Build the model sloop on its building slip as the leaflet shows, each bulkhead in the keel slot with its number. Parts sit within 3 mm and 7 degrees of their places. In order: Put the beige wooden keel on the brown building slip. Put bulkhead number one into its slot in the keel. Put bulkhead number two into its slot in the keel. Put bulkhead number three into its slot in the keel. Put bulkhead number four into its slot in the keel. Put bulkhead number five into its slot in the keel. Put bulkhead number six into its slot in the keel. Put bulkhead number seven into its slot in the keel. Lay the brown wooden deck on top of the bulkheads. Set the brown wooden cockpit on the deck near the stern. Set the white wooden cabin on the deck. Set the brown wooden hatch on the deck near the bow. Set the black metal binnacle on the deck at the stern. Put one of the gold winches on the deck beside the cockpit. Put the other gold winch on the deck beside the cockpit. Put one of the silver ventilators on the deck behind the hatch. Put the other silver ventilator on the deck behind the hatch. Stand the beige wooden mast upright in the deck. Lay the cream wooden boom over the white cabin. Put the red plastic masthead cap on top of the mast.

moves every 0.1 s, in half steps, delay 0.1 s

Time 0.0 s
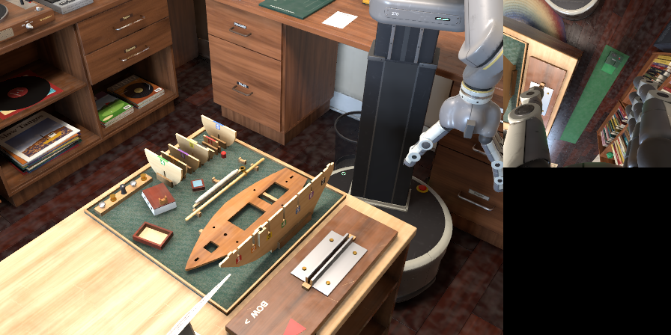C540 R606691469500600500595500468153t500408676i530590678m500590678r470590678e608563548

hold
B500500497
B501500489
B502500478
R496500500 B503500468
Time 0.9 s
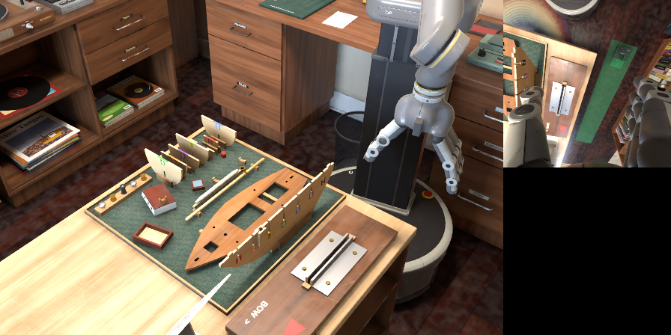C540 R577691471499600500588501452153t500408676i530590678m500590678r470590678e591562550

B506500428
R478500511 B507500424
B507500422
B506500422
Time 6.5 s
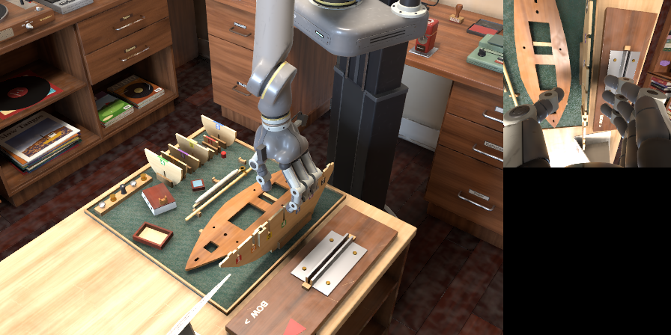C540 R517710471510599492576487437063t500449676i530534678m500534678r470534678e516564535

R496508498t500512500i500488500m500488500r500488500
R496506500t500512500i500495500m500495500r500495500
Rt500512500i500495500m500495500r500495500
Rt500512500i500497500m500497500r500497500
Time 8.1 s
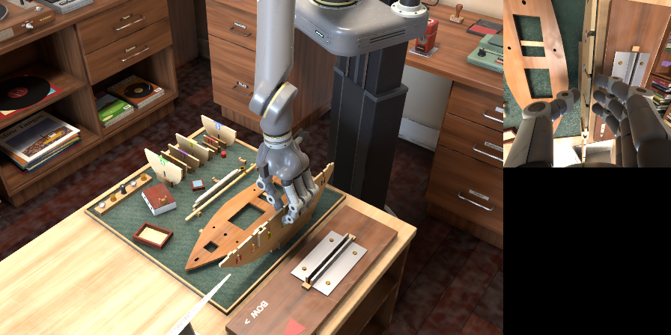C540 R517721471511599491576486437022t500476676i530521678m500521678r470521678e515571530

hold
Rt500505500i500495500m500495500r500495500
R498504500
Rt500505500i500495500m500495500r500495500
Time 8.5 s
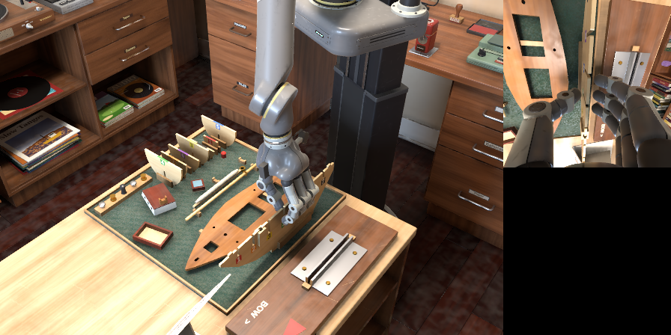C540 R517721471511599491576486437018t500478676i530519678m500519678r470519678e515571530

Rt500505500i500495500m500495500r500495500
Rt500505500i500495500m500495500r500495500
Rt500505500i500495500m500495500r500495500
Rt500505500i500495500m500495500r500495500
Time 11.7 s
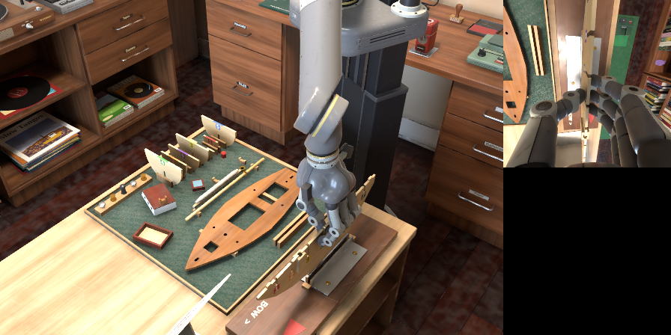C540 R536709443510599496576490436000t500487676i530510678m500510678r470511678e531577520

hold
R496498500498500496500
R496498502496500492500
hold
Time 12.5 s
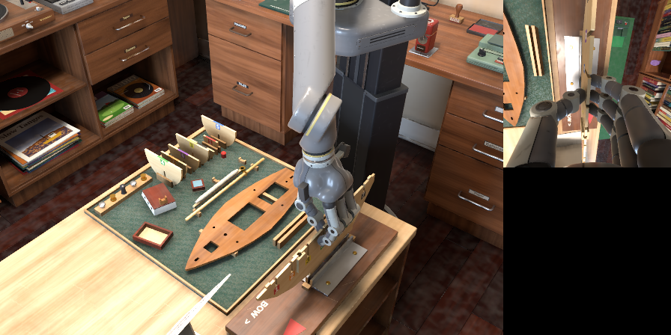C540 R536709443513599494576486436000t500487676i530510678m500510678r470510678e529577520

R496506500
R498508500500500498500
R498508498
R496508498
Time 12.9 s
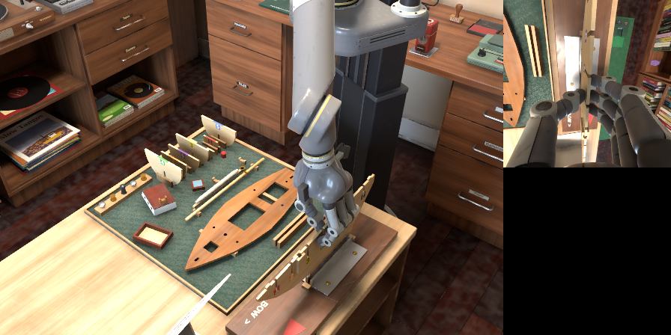C540 R536710443514599494576486436000t500487676i530510678m500510678r470510678e528578520

R498508500
R498510500
R498514500
R498516500
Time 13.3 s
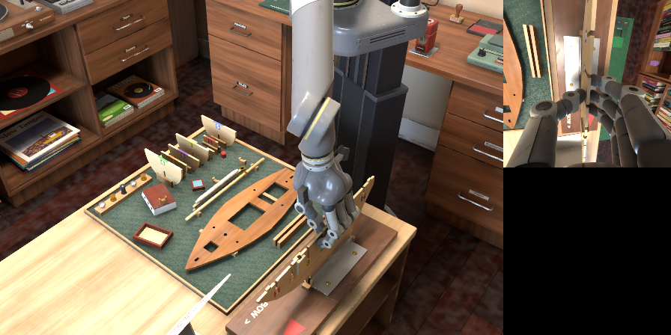C540 R536712443514599494576486436000t500487676i530510678m500510678r470510678e528579520

R498518500498500502500
R498518500
R496514498
R494508494
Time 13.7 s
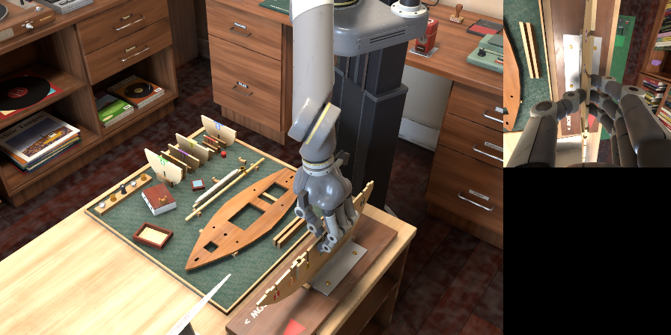C540 R536715443513599494576486436000t500487676i530510678m500510678r470510678e528580519

R496506496498500502500
R500506502496500504500
R502508504
R502512502
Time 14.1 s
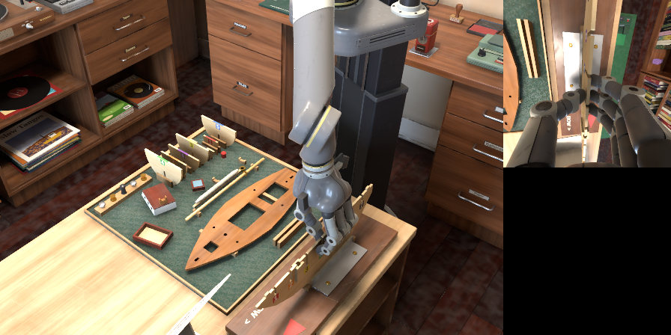C540 R536716443511599492576486436000t500487676i530510678m500510678r470510678e529580519

hold
hold
R498502500
hold
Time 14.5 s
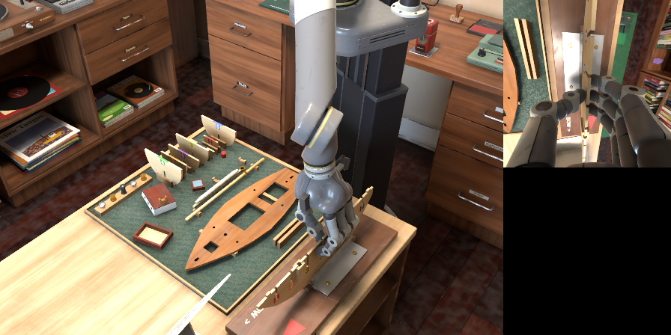C540 R536718444511599492576486436000t500487676i530510678m500510678r470510678e529580518

Rt500510496i500495498
Rt500498502i500506502m500506503r500508504
Rt500472509i500552507m500529507r500539508
Rt500444508i500582499m500562505r500585497
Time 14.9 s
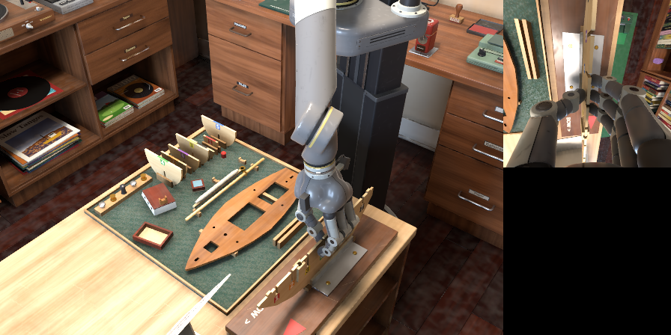C540 R536718444511599492576486436015t500481679i530525683m500519682r470523683e529580518

Rt500431499i500597477m500566498r500593481
Rt500446493m500543496
Rm500525493r500530484
Rt500484494i500512490r500516489
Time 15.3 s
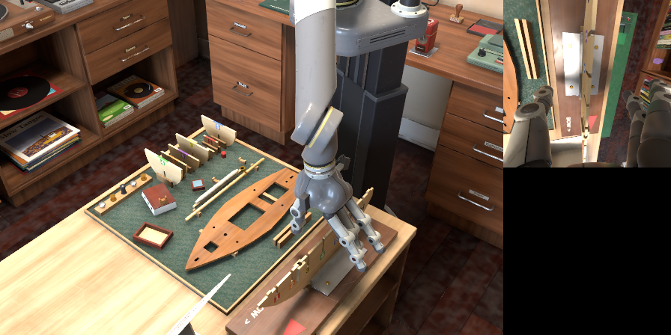C540 R536718444511599492576486436146t500415679i530619662m500584681r470614666e529580518

Rt500492496i500506495m500507497r500511491
R496498502t500500498m500499499
R488470516t500509499m500489500
R477442533500500502500t500511499
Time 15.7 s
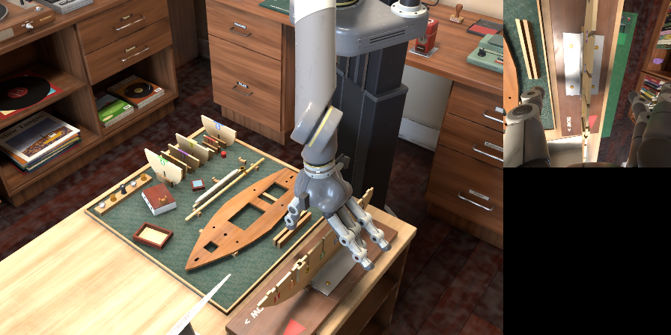C540 R535715445511599492576486437148t500413677i530625657m500584679r470621660e528578520

R458444565t500510499m500490499
R441464590500500502500t500508499m500491499
R433484602502500504500t500507500m500490500
R431498606t500506500m500489500e486446558
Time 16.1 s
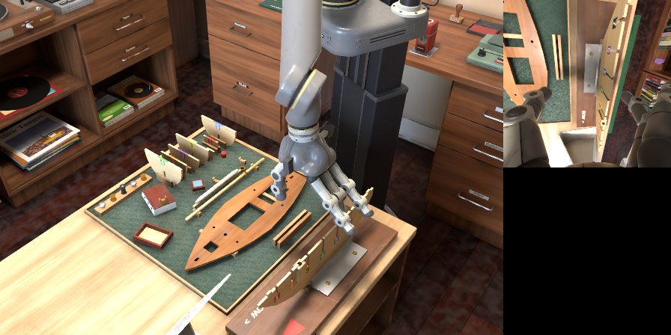C540 R524705463508599491576488437123t500425676i530625657m500571678r470622660e524563533

R433508606502500502500t500507500m500489500
R433514606502502504500t500507500m500489500
R431518606t500508500m500489500
R433518604502500504500t500508500m500489500
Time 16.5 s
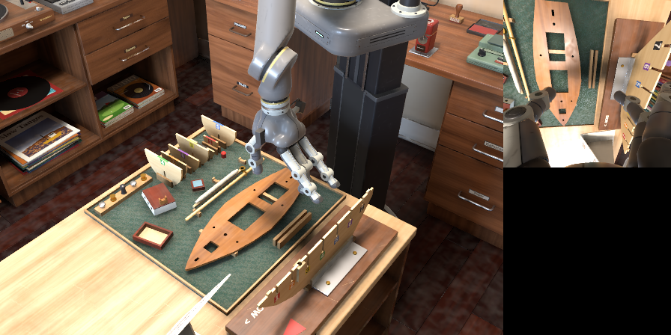C540 R510707487506599491576490436102t500432676i530625657m500557678r470622660e516557544

R433520604t500509500m500488500
R433520604502500504500t500509500m500490500
R433522606504500504500t500509500m500495500
R433520606t500509500m500497500
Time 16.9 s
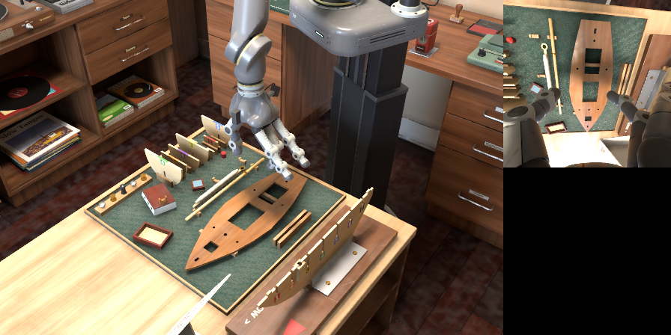C540 R496711510503600492577492436080t500442676i530625657m500545678r470622660e508554554

R435520604502500504500t500509500
R433520604t500510500
R433520604502502504500t500502499i500499500m500494499r500502498
R433520604502502504500t500502500i500500499m500499500r500503497
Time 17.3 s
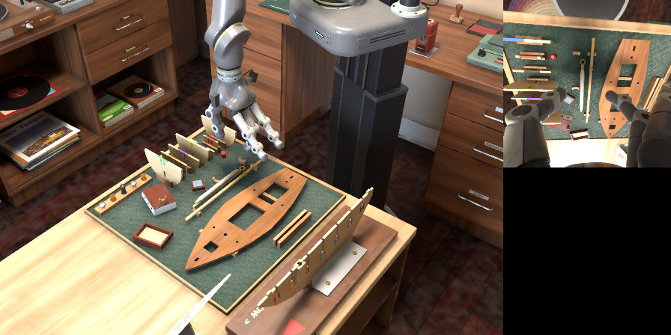C540 R482715534501600493577495436069t500451676i530624658m500543678r470622660e498554566

R433520604502500504500t500503500i500500499m500496500
R437520602502500504500i500502499m500502500r500505496
R448518582i500501500
R462514557r500503497
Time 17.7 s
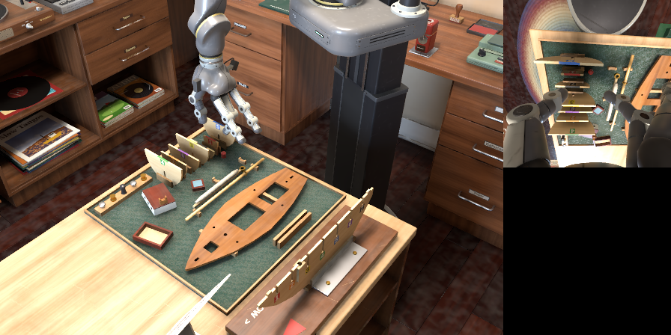C540 R469719555499600493577497436066t500454676i530626656m500542678r470624658e489557580

R479510527500500502500
R492508508
R498508500
hold
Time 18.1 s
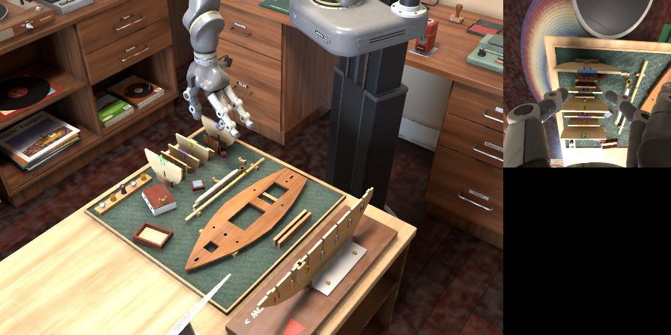C540 R467720559498600493577497436066t500454676i530625657m500543678r470625657e487558582

hold
hold
R498532498
R498560498
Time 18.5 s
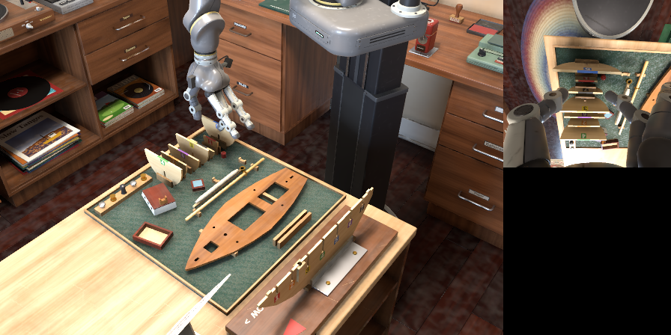C540 R467723559498600493577497436066t500454676i530625657m500543678r470625657e485560581

R496570498
R496564498
R500546500
R498524500
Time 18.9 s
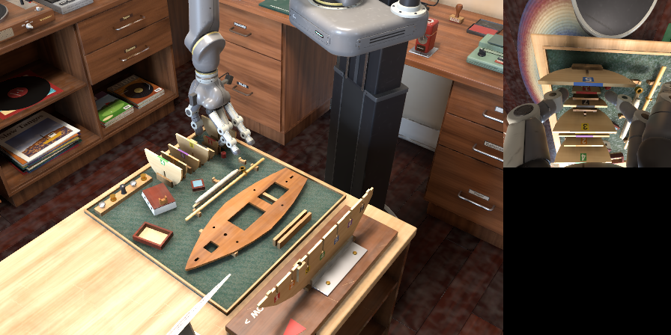C540 R467736559498600493577497436066t500454676i530625657m500543678r470625657e478570574

hold
R498504500
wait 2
Rt500505500m500495500
R498504500
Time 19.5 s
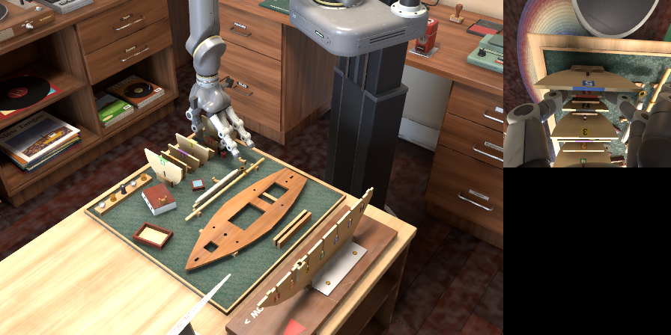C540 R467736559498600493577497436066t500454676i530625657m500543678r470625657e478571574

Rt500505500m500495500
Rt500506500m500495500
R498504498t500506500m500495500
Rt500506500m500495500
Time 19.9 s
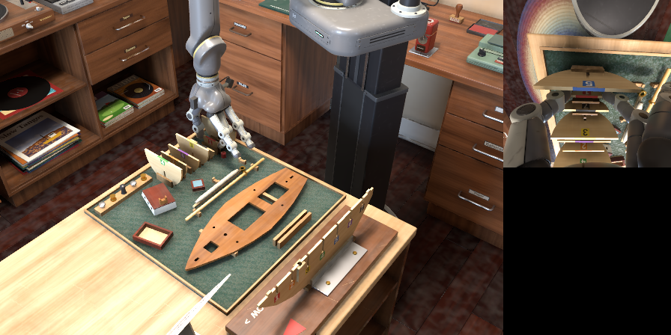C540 R467737559498600493577497436054t500460676i530625657m500537678r470625657e478571574

Rt500502499m500497499r500499501
Rt500505498i500497502m500491498r500495504
R498498500t500508498i500493506m500486497r500493506
R498490500i500493506m500486497r500492506
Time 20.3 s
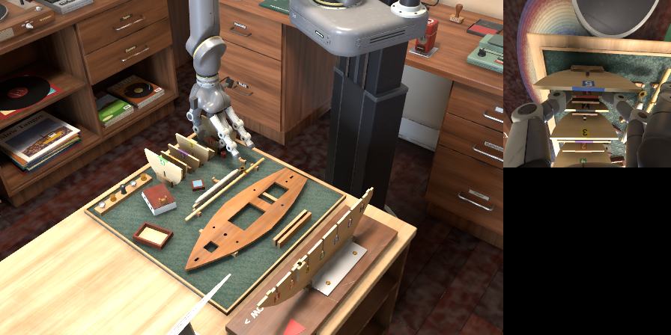C540 R467736559498600493577497436051t500462676i530621660m500536678r470621660e478571574

R498476500t500509498i500492506m500486497r500492506
R498460494i500492506r500492506
R505446474i500492506r500492505
R514440446i500492505r500492505
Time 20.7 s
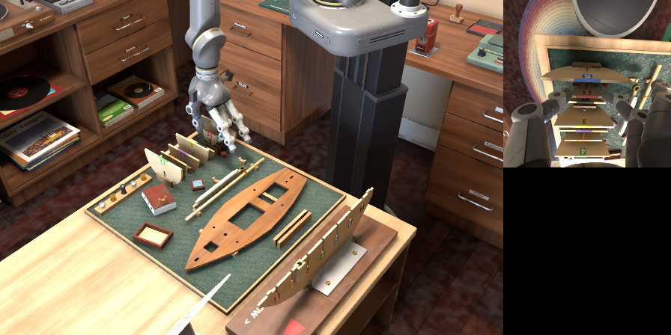C540 R467727557497600493577497436051t500462676i530612667m500536678r470611667e483563576

R521446415502502500500i500492505r500492505e569450458
R527456391r500492505e572462438
R532466379i500494503r500492505e566472438
R534472379r500492504e560482442
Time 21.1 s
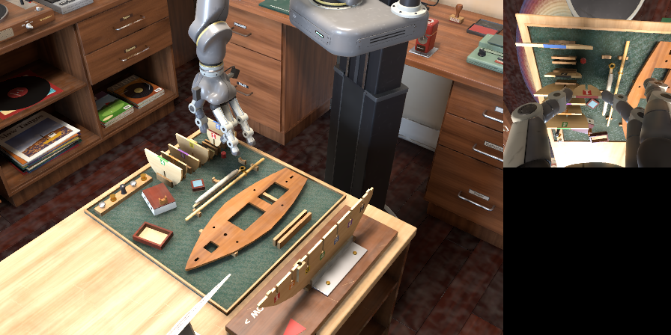C540 R473717535497600494576498435051t500462676i530603672m500536678r470601673e496556565

R534476377i500495502e558490444
R534480375i500495502e554496446
R534484375i500495502r500498501e550502447
R534486375e548506447
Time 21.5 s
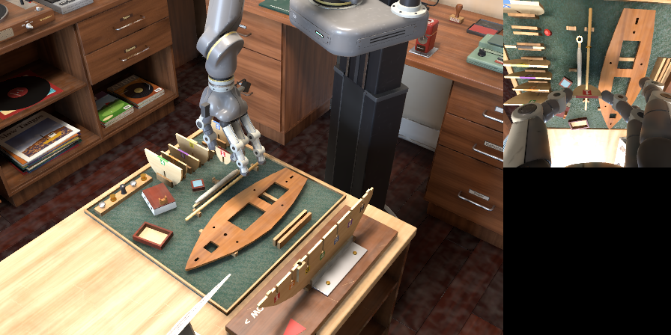C540 R481711508497600494576498435051t500462676i530597675m500536678r470596676e506557551

R534484375498498500500e546508449
R534484375e543512451
R534484375
R534486377
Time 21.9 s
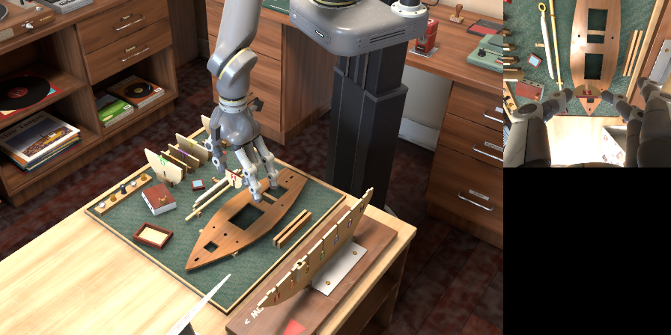C540 R489707480497600494577498436051t500462676i530595676m500536678r470595676e514562539

R534484375
R534484375
R534486375
R534486375
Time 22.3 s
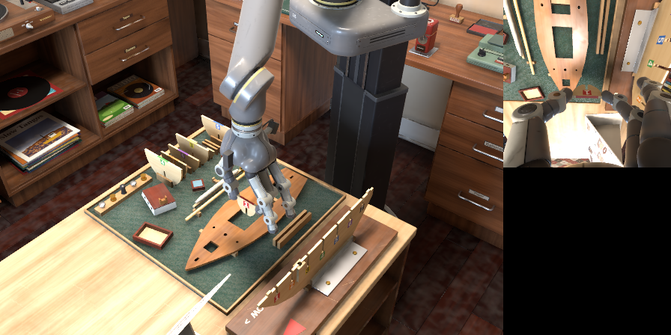C540 R496703453497600494577498436051t500462676i530595676m500536678r470595676e519571528

R534488373
R532490377
R527494393
R523496409
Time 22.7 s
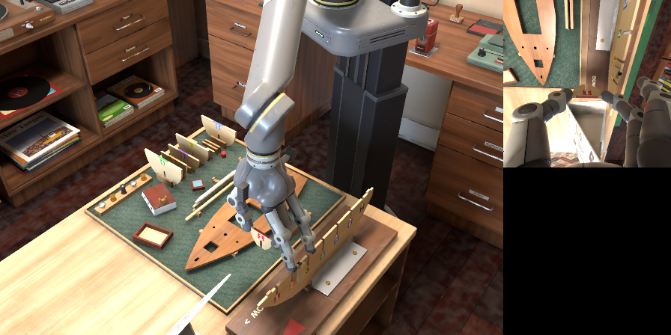C540 R504700427497600494577498436051t500462676i530595676m500536678r470595676e525588516

R518498419
R514508426
R512516436
R507516460
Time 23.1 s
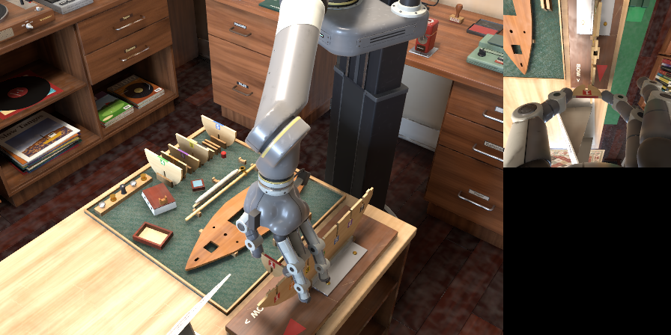C540 R508701412497600494577498436051t500462676i530595676m500536678r470595676e529607508

R498512484
R496506494
R496506496
hold
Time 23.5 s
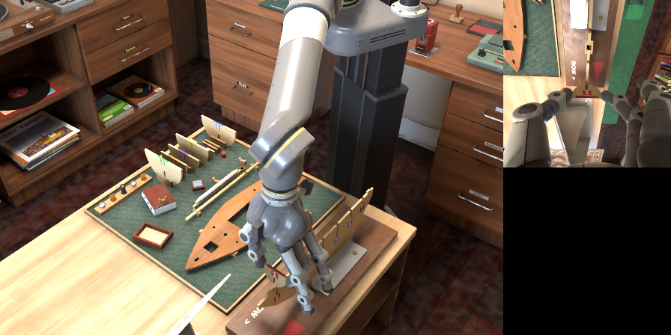C540 R509703410497600493577498436051t500462676i530595676m500536678r470595676e529611507

hold
hold
hold
hold
hold
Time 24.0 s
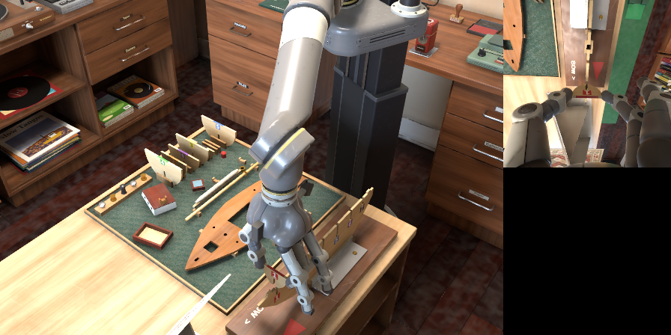C540 R509703410497600493577498436051t500462676i530595676m500536678r470595676e529610507

R496502496
R496502494
hold
hold
hold
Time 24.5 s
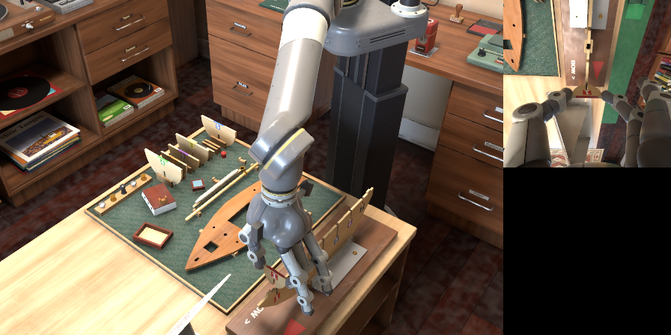C540 R508703410497600493577498436051t500462676i530595676m500536678r470595676e529611507

R496508496498502500500
R496512498496502500500
R496512498
R496510498
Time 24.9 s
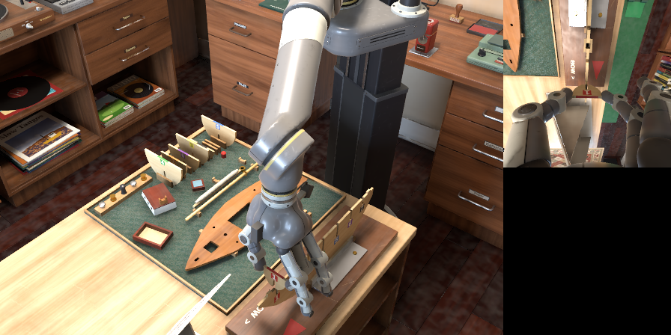C540 R508704410497600491576497435051t500462676i530595676m500536678r470595676e529609508

R496510496
R498508496
R498506498
R496506498
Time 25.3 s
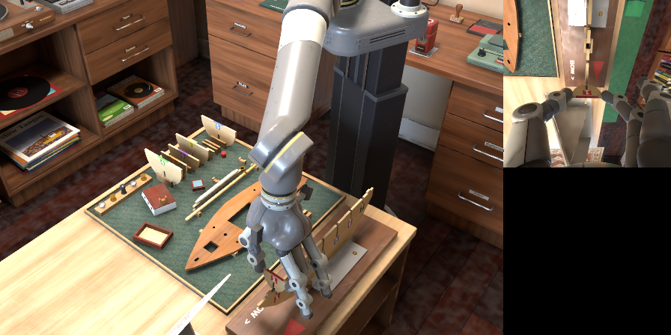C540 R508705410497600491576497435051t500462676i530595676m500536678r470595676e529610508

hold
hold
hold
R498516498
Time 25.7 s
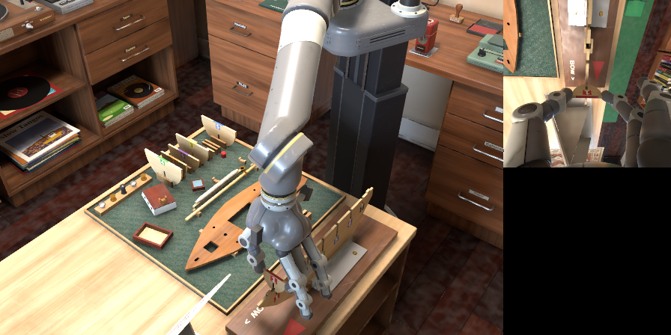C540 R508706410497600491576497435051t500462676i530595676m500536678r470595676e529610508

R498530500498500498500
R498528500
R498514498
R498508496
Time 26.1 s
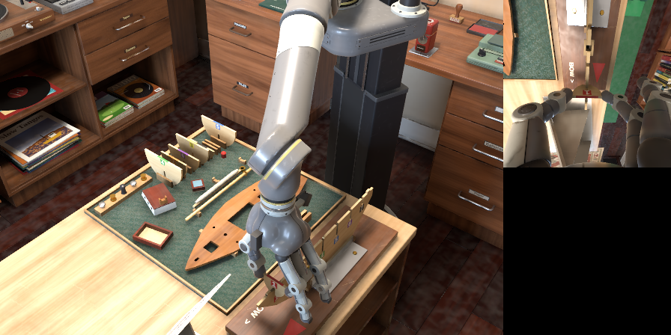C540 R508710410498600490576495435051t500462676i530595676m500536678r470595676e528611508

R498508496
R498508496
R498506496
R496504498
